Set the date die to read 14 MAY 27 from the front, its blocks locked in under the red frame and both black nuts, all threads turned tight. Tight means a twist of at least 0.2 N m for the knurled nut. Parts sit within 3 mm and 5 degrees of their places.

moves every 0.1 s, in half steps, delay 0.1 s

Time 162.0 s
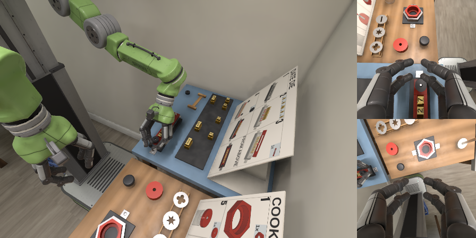C547 R441597297506600501436504423030t518477647i518522646m482522646r482477647e374557333 L482628339474582448411500545018t518517646i518484646m482483646r482527649e435560412

L467500542r500488497
L447500490
L456498445r500498499
L487500435m500507499
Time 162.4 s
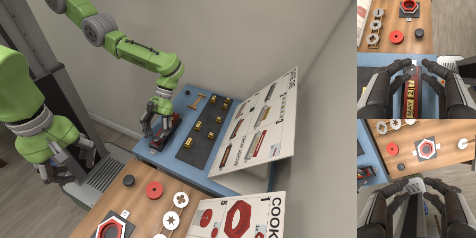C547 R443596298505600500436504423030t518477647i518522646m482522646r482477647e374557333 L478628344475582448410501544020t518518646i518482646m482471648r482518646e429561414

L527500458m500513497
L549496511m500505499r500501500
L542498557m500501500
L503500568
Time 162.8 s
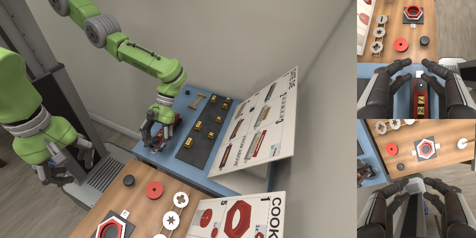C547 R441597296506600501436504423030t518477647i518522646m482522646r482477647e374557333 L483628338474582449411500545020t518518646i518482646m482483646r482528649e435560411

L467498544r500486497
L447500492m500499500
L456500443r500498500
L489500435m500507499
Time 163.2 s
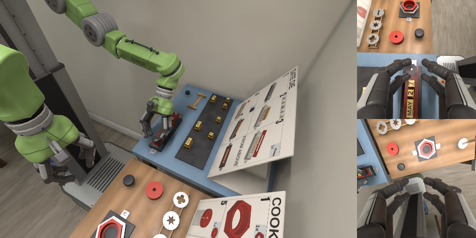C547 R442596298505600500436504423030t518477647i518522646m482522646r482477647e374557333 L478628344475582448410501544020t518518646i518482646m482471648r482517646e429561414

L527500458m500513497
L549496511m500506499r500501500
L540498559m500501500
L503500568
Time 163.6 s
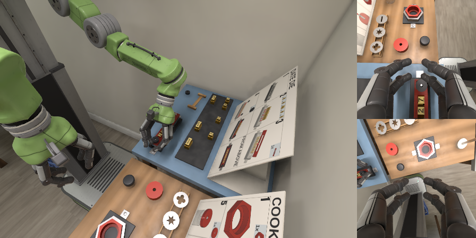C547 R441597296506600501436504423030t518477647i518522646m482522646r482477647e374557333 L483628338474582448411500545020t518518646i518482646m482483646r482528649e435560411

L467498544r500486496
L447500490r500493498
L456500443r500498500
L489502435r500501500
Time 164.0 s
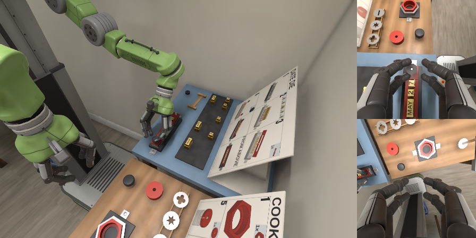C547 R442596298505600500436504423030t518477647i518522646m482522646r482477647e374557333 L478628344475582448410501544020t518518646i518482646m482471648r482517646e429560414

L527502460m500513497r500501500
L549498511m500506499r500501500
L540498559m500501500
L503498568r500495499
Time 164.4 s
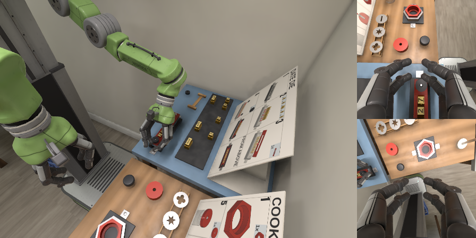C547 R441597296506600501436504423030t518477647i518522646m482522646r482477647e374557333 L483629338474582448411500545020t518518646i518482646m482483646r482528649e435559411

L467498544r500486497
L447500490
L456500443r500498500
L489502435r500501500
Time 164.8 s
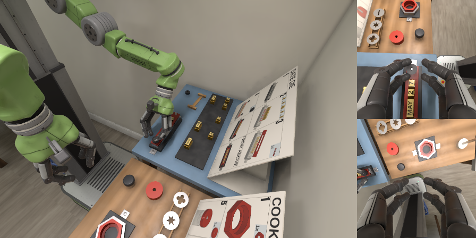C547 R442596298505600500436504423030t518477647i518522646m482522646r482477647e374557333 L478628344475582448410501544020t518518646i518482646m482471649r482517646e429560414

L527502458m500513497
L549496511r500501500
L540498559m500501500
L503500568
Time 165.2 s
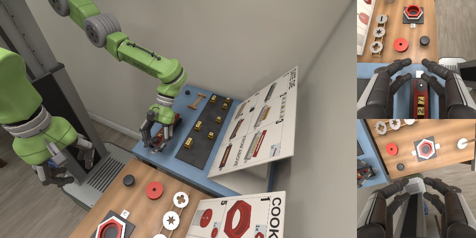C547 R441597296506600501436504423030t518477647i518522646m482522646r482477647e374557333 L483629338474582449411500545020t518518646i518482646m482483646r482528649e435559411

L467498544r500486497
L447500490
L456498443r500498499
L489502435r500501500
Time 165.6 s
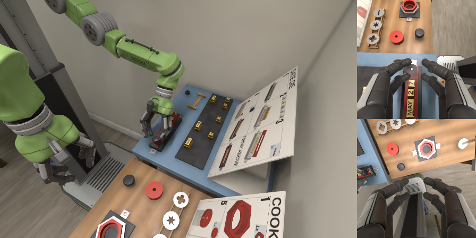C547 R442596298505600500436504423030t518477647i518522646m482522646r482477647e374557333 L478628344475582448410501544020t518518646i518482646m482471649r482517646e429560414

L527502458m500514497
L549496511m500506498
L542498559m500501499
L503500568m500499500
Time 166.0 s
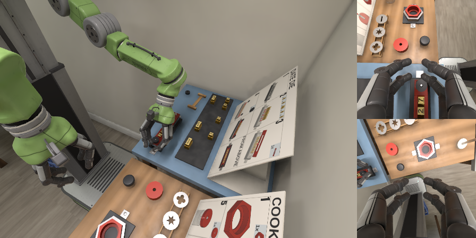C547 R441597296506600501436504423030t518477647i518522646m482522646r482477647e374557333 L483629338474582449411500545020t518518646i518482646m482484646r482528649e435559411

L467498544m500498501r500486497
L447500490m500499501
L456498443r500498499
L489502435r500501500
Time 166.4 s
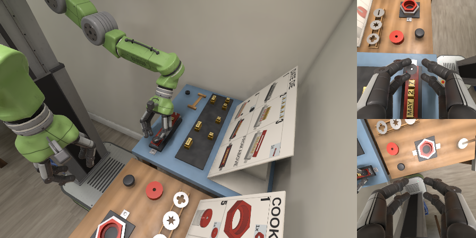C547 R442596298505600500436504423030t518477647i518522646m482522646r482477647e374557333 L478628344475582448410501544020t518518646i518482646m482471649r482517646e429560414

L527502458m500514497
L549498511m500506498
L540498559m500501499
L503498568m500499500
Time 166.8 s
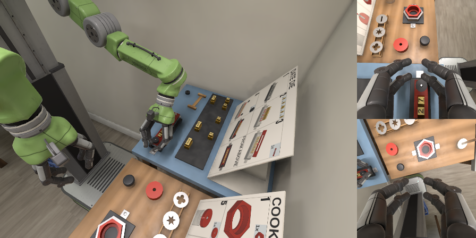C547 R441597296506600501436504423030t518477647i518522646m482522646r482477647e374557333 L483629338474582449411499545020t518518646i518482646m482484646r482528649e435559411

L467498544r500486497
L449500490
L456500443r500498499
L489502435r500501500
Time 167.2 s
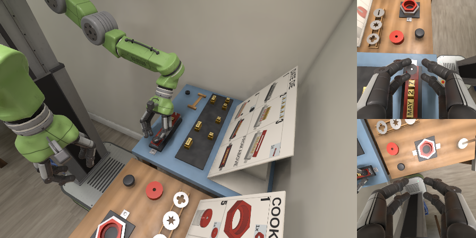C547 R442596298505600500436504423030t518477647i518522646m482522646r482477647e374557333 L478628344475582448410501544020t518518646i518482646m482472648r482517646e429560414

L527502458m500513498
L549496511m500506499
L540498559m500501500
L503500570
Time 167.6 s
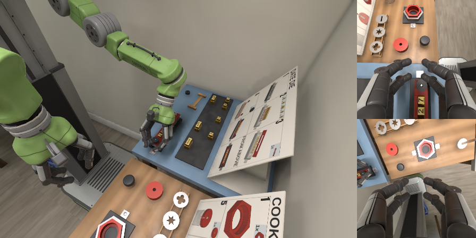C547 R441597296506600501436504423030t518477647i518522646m482522646r482477647e374557333 L483629338474582449411500545020t518518646i518482646m482483646r482529649e435559411

L465498545r500486496
L447500490r500493498
L454500445r500498500
L483502437
